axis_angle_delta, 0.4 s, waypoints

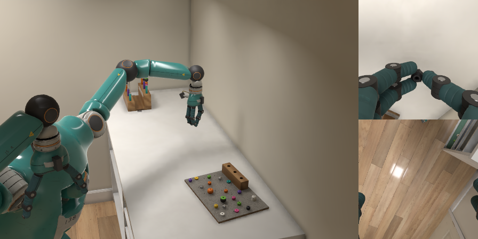R 279 -285 1166, -1 0 -100, 47 88 0, 126, tips 0 -75 146, 12 74 147, -12 74 147. L 376 669 948, 1 -1 -100, 35 94 0, 5, tips 0 13 145, 12 -10 146, -12 -9 147. Base. Camera 809 -987 1772, -27 86 -43, 96 30 0

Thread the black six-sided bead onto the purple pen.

right position: 0.0 0.1 0.0; rotation: -0.83 -0.55 0.02 0.1
left position: 0.0 0.1 -0.1; rotation: -0.90 -0.44 -0.01 0.1; gripper: 0.0; thumb: 0.0 -0.6 -0.1; index: 0.0 0.5 -0.2; middle: 0.0 0.5 -0.2
base: -5.2 6.4 0.1
